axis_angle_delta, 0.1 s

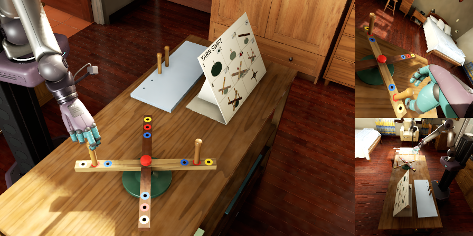R 481 -308 201, 2 1 -100, 81 -59 1, 38, tips 15 20 125, 24 73 125, 6 73 125, -10 40 66, -22 39 59. Camera 929 -912 979, -20 69 -69, 96 29 2

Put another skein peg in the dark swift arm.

position: 0.1 4.7 2.7; rotation: 0.28 0.96 -0.06 0.1; gripper: 3.8; thumb: 0.0 0.0 0.0; index: 0.0 0.1 0.0; middle: 0.0 0.0 0.0; ring: 0.0 0.0 0.0; little: 0.0 0.0 -0.1
